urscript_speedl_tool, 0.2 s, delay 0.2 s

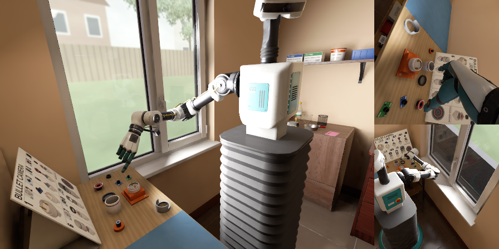R -300 381 722, -53 84 -9, 24 5 -97, 72, tips 15 -12 123, 15 106 124, 6 44 75, -10 40 66, -22 39 60. Base. Camera 520, -1 28 96, 100 5 0

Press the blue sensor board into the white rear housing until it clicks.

speedl(in_tool([0.003, 0.000, -0.002, -0.01, 0.05, 0.01]), a=5)
rq_move(65)
set_thumb([0.000, 0.000, 0.000])
set_index([0.000, 0.000, 0.000])
set_middle([0.000, 0.000, 0.000])
set_ring([0.000, 0.000, 0.000])
set_little([0.000, 0.000, 0.000])
set_base([0.000, 0.000, 0.00])
